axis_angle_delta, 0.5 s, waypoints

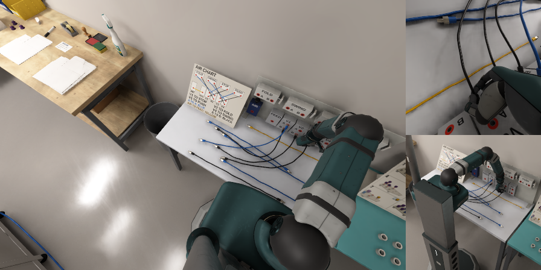R 648 -131 905, 36 -60 -71, -10 74 -67, 0, tips 19 39 104, 19 55 107, 7 45 63. Base. Camera -6 204 1846, 38 22 -90, 50 -86 0

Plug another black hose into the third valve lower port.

position: -1.7 0.2 0.3; rotation: 0.19 0.76 -0.62 0.1; thumb: 0.1 1.1 -0.5; index: 0.3 -1.5 -0.9; middle: 0.0 0.0 0.0
base: 0.0 0.0 0.0
